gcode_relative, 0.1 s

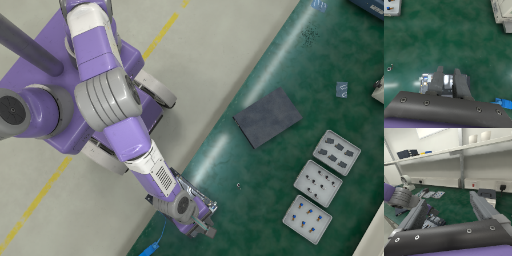R 463 -340 295, 86 50 -9, 50 -86 4, 94. L 598 -131 74, 57 -12 -82, -22 -98 0, 23. Camera 470 -9 932, -9 12 -99, 82 57 0

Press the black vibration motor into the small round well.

T2 G91 G1 X4.5 Y20.9 Z-0.4 A-0.1 B0.2 C-3.4 S50.3
